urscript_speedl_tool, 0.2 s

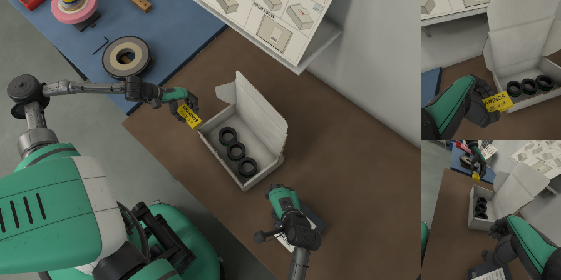R 74 1043 197, -14 99 7, -16 -9 98, 36, tips 15 21 124, 21 72 125, 4 72 126, -13 73 122, -28 74 109. L -185 1052 518, 29 89 -35, -78 0 -63, 35, tips 15 -20 124, 22 -70 125, 4 -70 125, -13 -70 122, -28 -69 109. Base. Camera 1183, -10 92 37, 99 11 0

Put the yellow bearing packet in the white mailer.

speedl(in_tool([0.000, 0.000, 0.000, 0.00, 0.00, 0.00]), a=5) # right
rq_move(159) # right
set_thumb([0.000, 0.000, 0.000]) # right
set_index([0.000, 0.000, 0.000]) # right
set_middle([0.000, 0.000, 0.000]) # right
set_ring([0.000, 0.000, 0.000]) # right
set_little([0.000, 0.000, 0.000]) # right
speedl(in_tool([0.209, -0.002, 0.101, -0.30, 0.00, 0.53]), a=5) # left
rq_move(202) # left
set_thumb([0.000, 0.000, 0.000]) # left
set_index([0.000, 0.000, 0.000]) # left
set_middle([0.000, 0.000, 0.000]) # left
set_ring([0.000, 0.000, 0.000]) # left
set_little([0.000, 0.000, 0.000]) # left
set_base([0.000, 0.000, 0.00])
